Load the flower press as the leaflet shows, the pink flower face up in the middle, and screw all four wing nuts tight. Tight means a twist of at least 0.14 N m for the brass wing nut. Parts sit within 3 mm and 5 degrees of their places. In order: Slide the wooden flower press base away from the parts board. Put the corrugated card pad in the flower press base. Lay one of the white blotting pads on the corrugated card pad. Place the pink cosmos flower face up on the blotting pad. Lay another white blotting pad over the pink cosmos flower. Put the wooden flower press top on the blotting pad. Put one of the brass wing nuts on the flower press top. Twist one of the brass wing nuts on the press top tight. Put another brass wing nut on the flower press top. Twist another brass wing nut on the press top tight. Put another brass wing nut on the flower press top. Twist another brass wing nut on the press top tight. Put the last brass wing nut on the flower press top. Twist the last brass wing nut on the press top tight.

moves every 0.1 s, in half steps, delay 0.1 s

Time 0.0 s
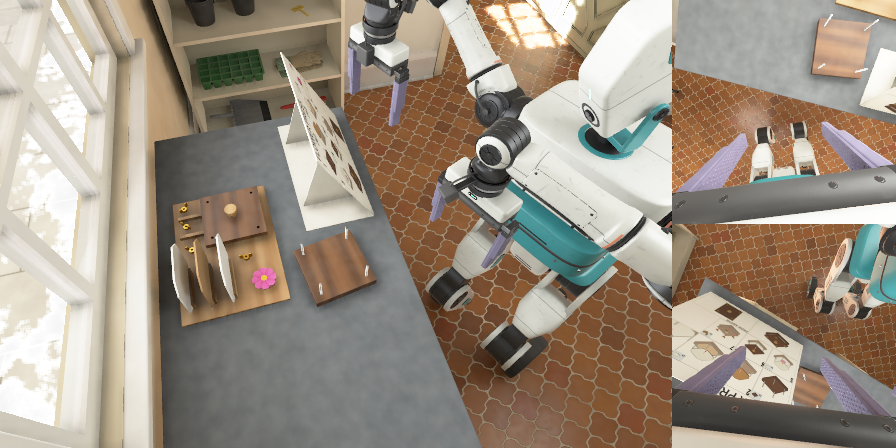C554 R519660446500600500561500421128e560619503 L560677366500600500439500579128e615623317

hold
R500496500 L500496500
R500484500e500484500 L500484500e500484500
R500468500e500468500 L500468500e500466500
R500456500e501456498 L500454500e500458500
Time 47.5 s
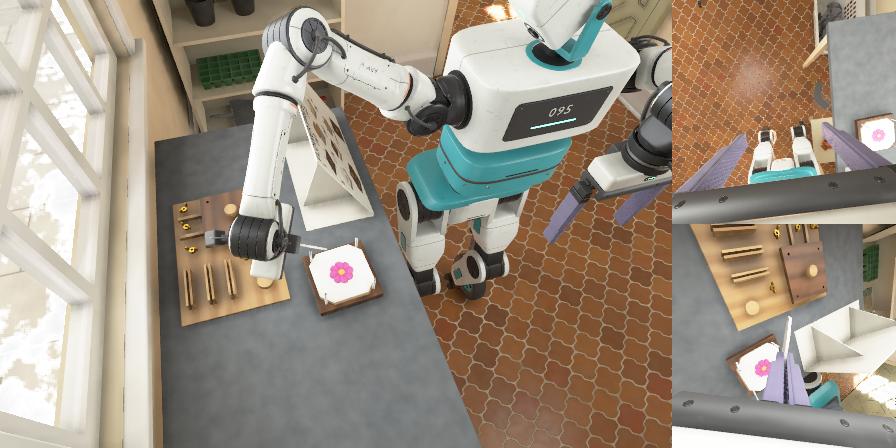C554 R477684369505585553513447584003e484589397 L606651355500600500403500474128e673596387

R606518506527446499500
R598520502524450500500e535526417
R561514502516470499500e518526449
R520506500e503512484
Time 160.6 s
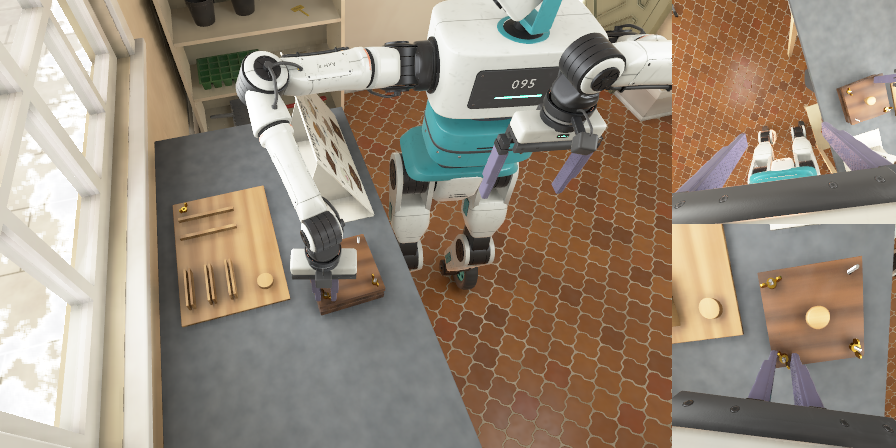C554 R491719355500600500600500500013e464620417 L583651376500600500400500492128e655596395

hold
R499500502500508500500
R499500502500550500500e497504503
R499502502500594500500
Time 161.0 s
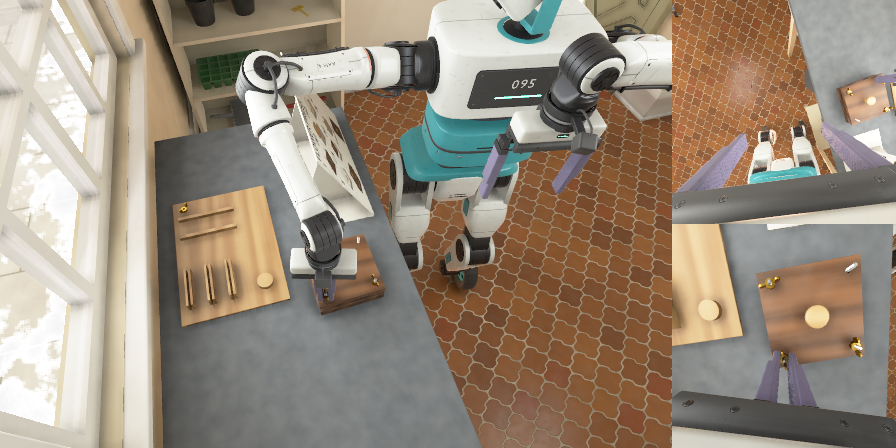C554 R491719355500600500600500493013e464620417 L583651376500600500400500492128e655596395

R501502502500614500500
R501502502501618498500
R501502502501618498500
R502502501500618500500e503496497
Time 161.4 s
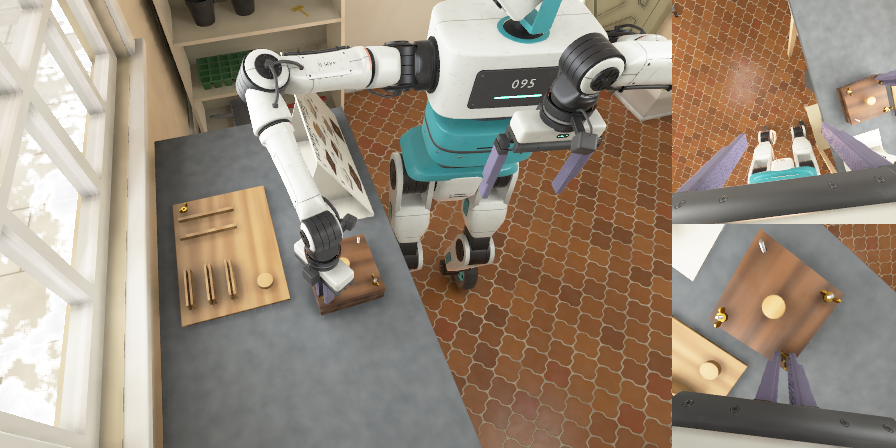C554 R491719355500600500560500420013e464619416 L583651376500600500400500492128e655596395

R502502501500618500500
R502502501499618498500
R502502499499618498500
R502502499500618500500
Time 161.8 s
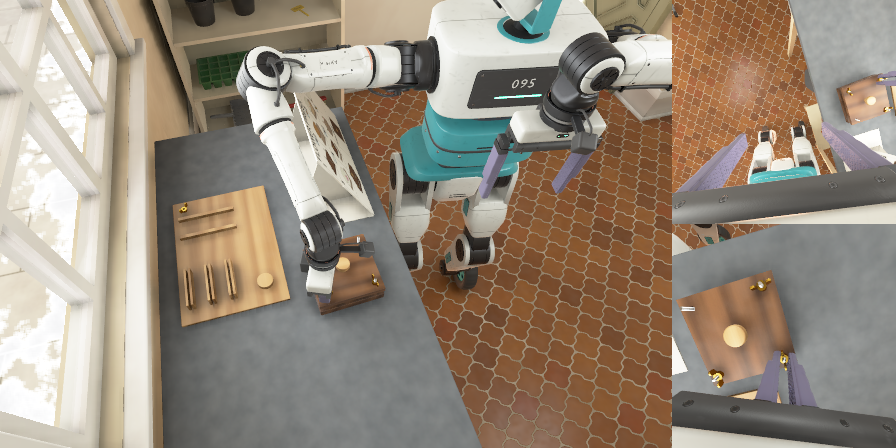C554 R491719355500600500476500403013e465617416 L583651376500600500400500492128e655596395

R502502499498618499500
R502502499498616499500e504490499
R503502497498618499500
R501502496498618499500
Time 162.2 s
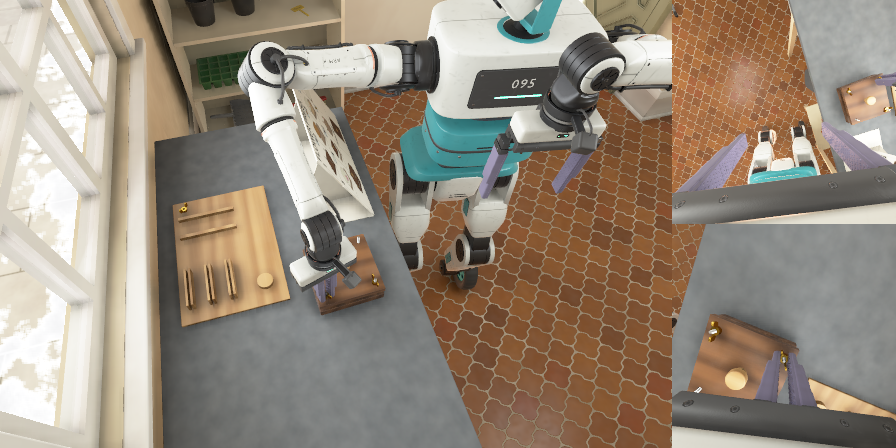C554 R491720355500600500410500457013e467614415 L583651376500600500400500492128e655596395

R501502496498618499500
R501502496498618499500e508488494
R499502496498618499500
R499502496498618499500
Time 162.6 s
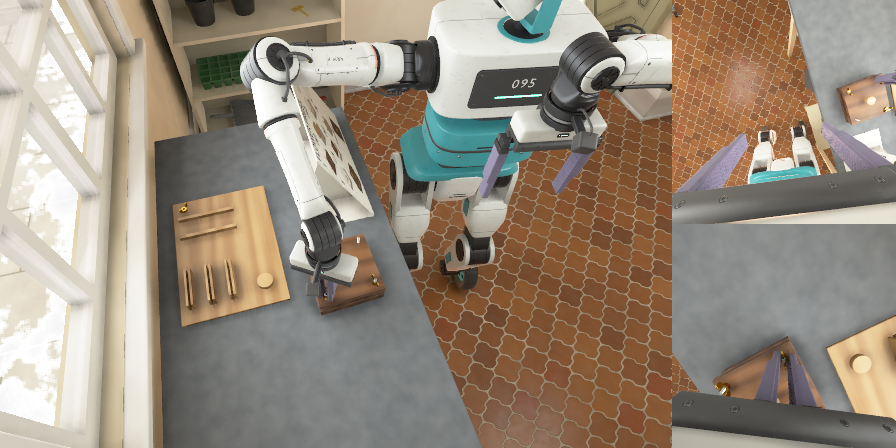C554 R492720355500600500410500544013e469611413 L583651376500600500400500492128e655596395

R499502498499618502500
R499502498499618502500
R499502498499618502500
R499502498499616502500
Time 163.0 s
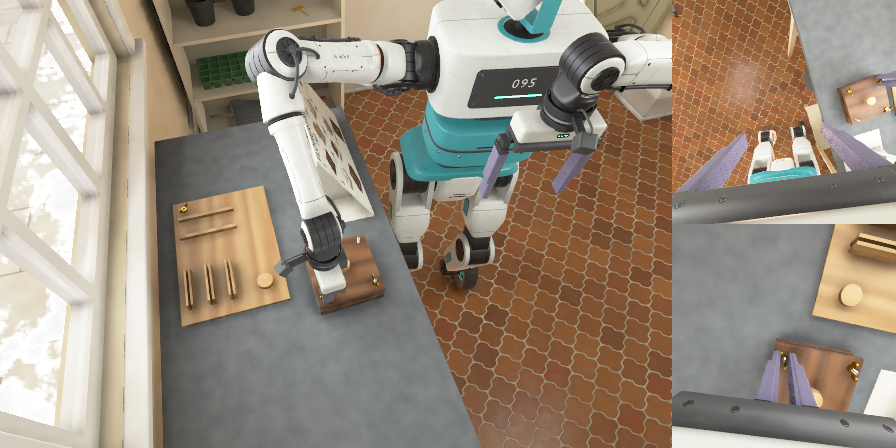C554 R492720355500600500478500598013e473606411 L583651376500600500400500492128e655596395

R498502499500616500500e524480486
R498502499500618500500
R498502499500618500500
R498502499502610501500
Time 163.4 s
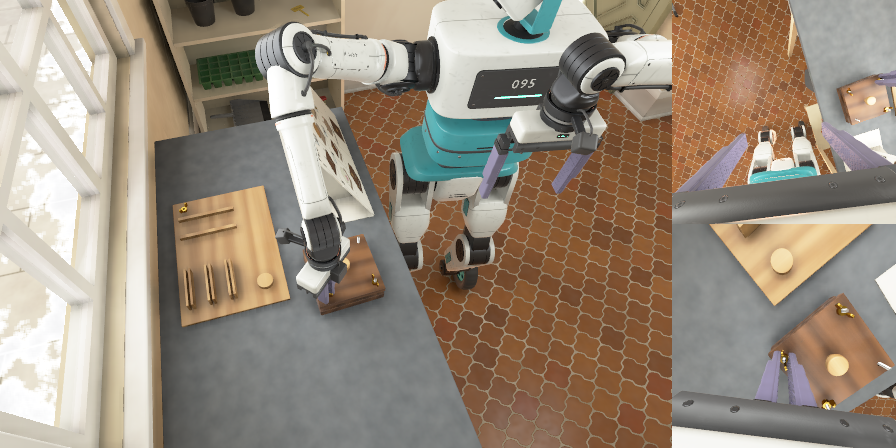C554 R492720355501600500562500579013e478601408 L583651376500600500400500492128e655596395

R498502501502568501500
R498502501499524502500
hold
hold
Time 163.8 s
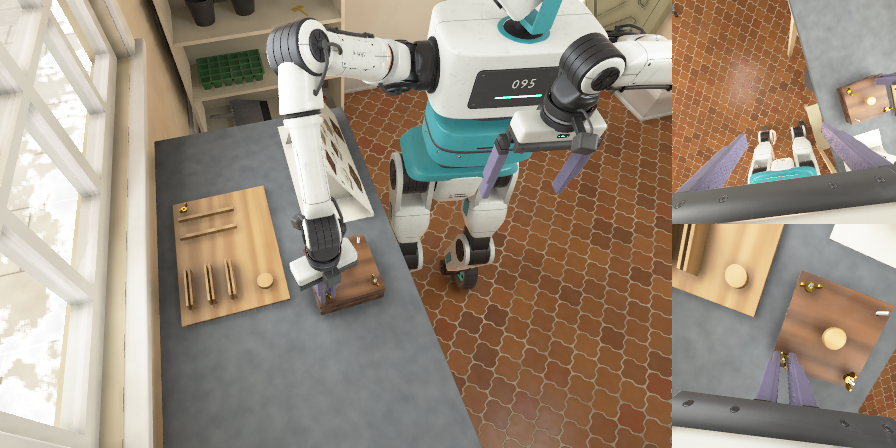C554 R492720355500600499588500547013e484597405 L583651376500600500400500492128e655596395

R498502501502500501527
hold
hold
hold
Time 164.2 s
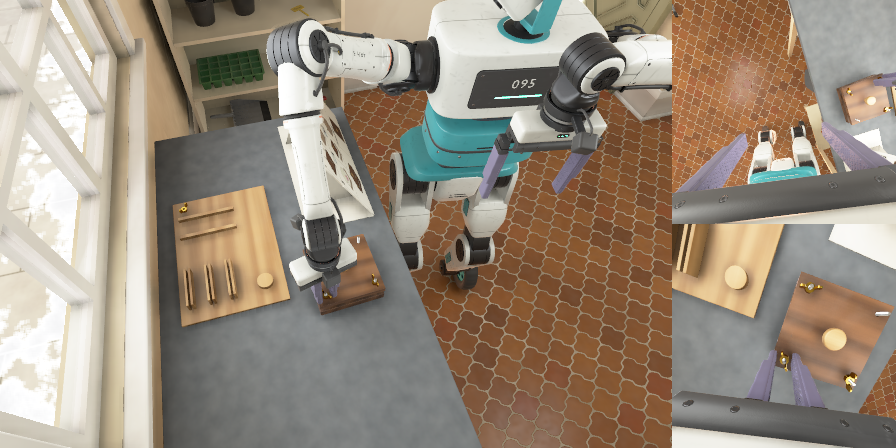C554 R491720355500600500589500546036e484597405 L583651376500600500400500492128e655596395

R502500499500490500500
R502498501500450500500
R500498500500406500500e464522519
R500500500500388500500
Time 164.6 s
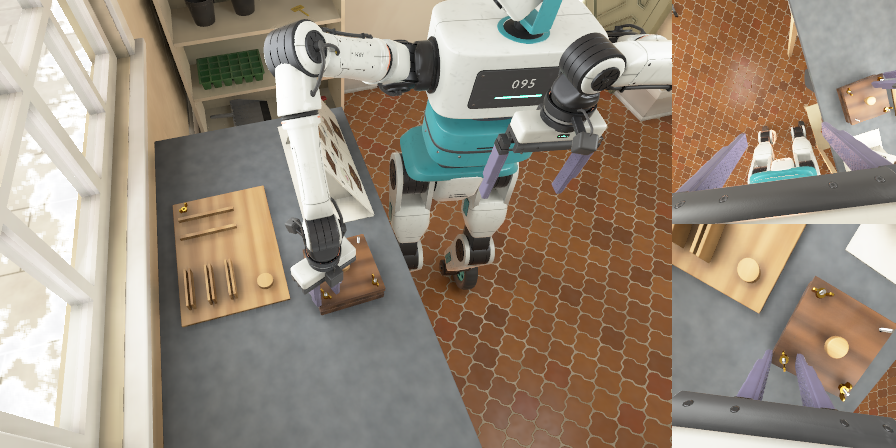C554 R491720355500600500573500568040e482598406 L583651376500600500400500492128e655596395

R500502500500384500500
R500500500500384500500
R500498500500384500500
R500500500500382500500
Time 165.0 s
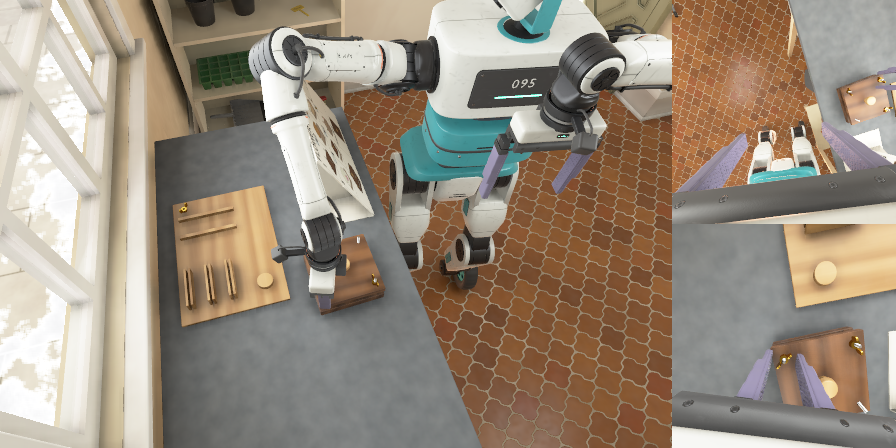C554 R491720355500600500495500600040e475604410 L583651376500600500400500492128e655596395

R500502500500382500500
R500500500500384500500
R500500500500384500500
R500500500500384500500e482524512
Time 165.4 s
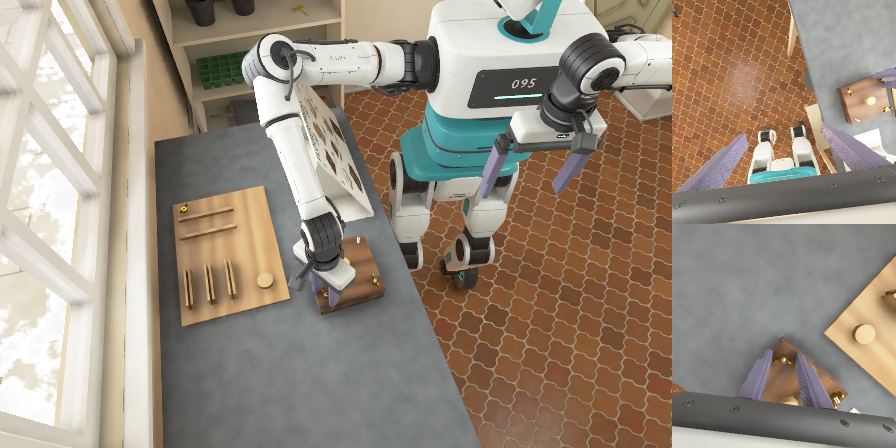C554 R491720355500600500419500559040e470609412 L583651376500600500400500492128e655596395

R500500500500384500500
R500500500500384500500
R500500500500384500500
R500500500500382500500
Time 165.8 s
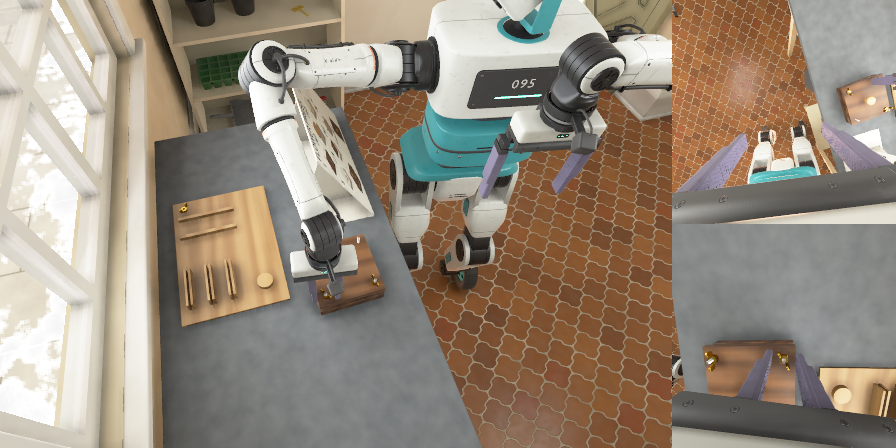C554 R491720355500600500403500475040e467613414 L583651376500600500400500492128e655596395

R500500500502382501500
R502502501502384501500
R500502500500384500500e490518508
R500500500501384498500
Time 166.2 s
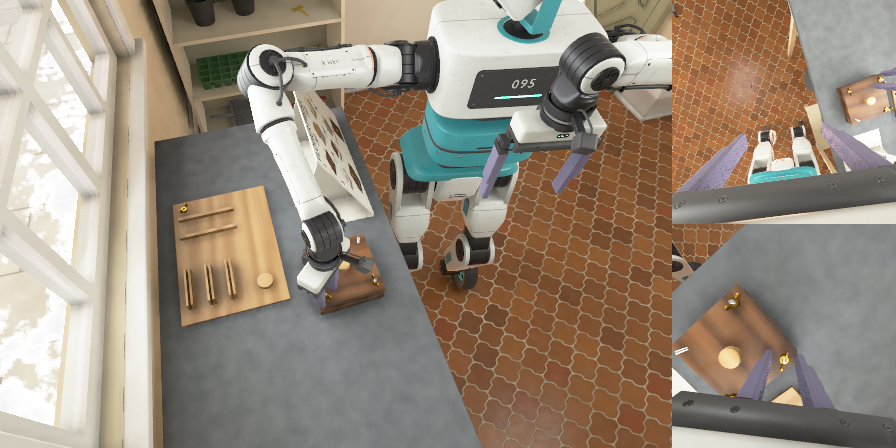C554 R491720355499600500458500409040e466615415 L583651376500600500400500492128e655596395

R499500502500384500500
R500500500500382500500
R501498498500382500500
R500500500502384501500e495512503
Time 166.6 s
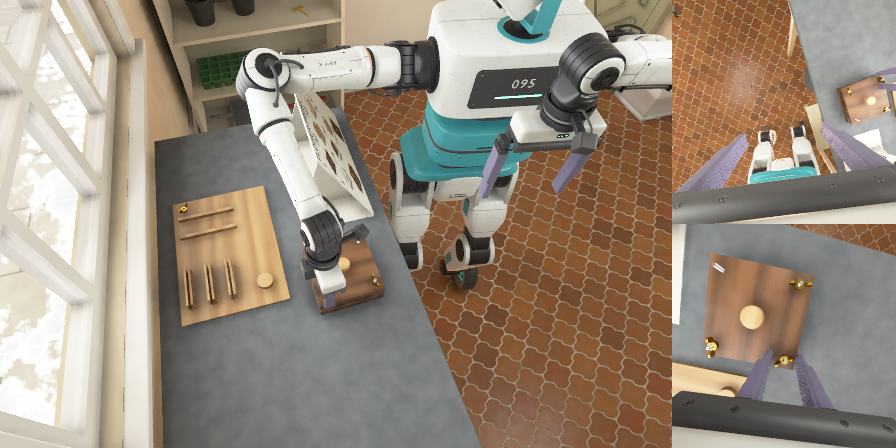C554 R491720355500600500544500410040e464618417 L583651376500600500400500492128e655596395

R500502500502384501500
R500500500500384500500
R500498500500390500500
R500500500500432500500
